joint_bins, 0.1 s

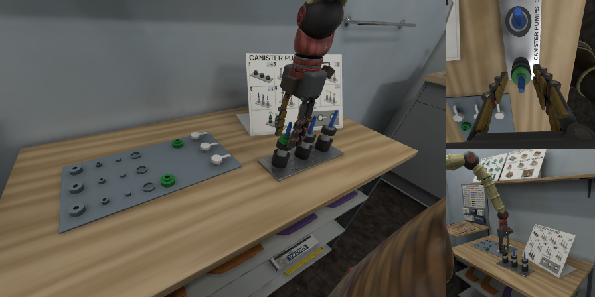R joints 15 31 40 86 -1 22 -115, 553 -140 115, 0 -1 -100, -98 -19 0, 52. Torso joints 409. Base. Camera 156 201 397, 76 -29 -57, -32 -95 6

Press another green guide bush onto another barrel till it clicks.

128 125 127 130 128 130 128 100 128 128 128 128
